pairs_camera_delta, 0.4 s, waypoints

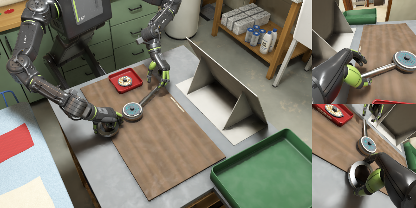R -201 93 1234, -1 68 73, 86 -36 35, 85, tips 15 -3 124, 24 97 126, 6 97 125, -10 43 56, -22 42 51. L -5 -97 1359, -29 89 36, -81 -42 41, 45, tips 15 -17 125, 24 -76 125, 6 -77 125, -10 -40 66, -22 -39 59. Base. Camera 1001, 0 -68 -73

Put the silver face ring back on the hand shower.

R: position x=+34 y=-56 z=-19 rotation rx=+0.1 ry=-11.5 rz=-12.7 grip=-15 thumb thumb_x=+0 thumb_y=+20 thumb_z=+1 index index_x=-1 index_y=-10 index_z=+1 middle middle_x=+1 middle_y=-10 middle_z=+0 ring ring_x=+0 ring_y=+0 ring_z=+0 little little_x=+0 little_y=+0 little_z=+0 | L: position x=+0 y=+26 z=+27 rotation rx=+0.1 ry=-1.0 rz=-0.3 grip=-1 thumb thumb_x=+0 thumb_y=+0 thumb_z=+0 index index_x=-1 index_y=-1 index_z=+0 middle middle_x=+0 middle_y=+0 middle_z=+0 ring ring_x=+0 ring_y=+0 ring_z=+0 little little_x=+1 little_y=+0 little_z=-1 | base forward=+0 left=+0 turn_left=+0.0
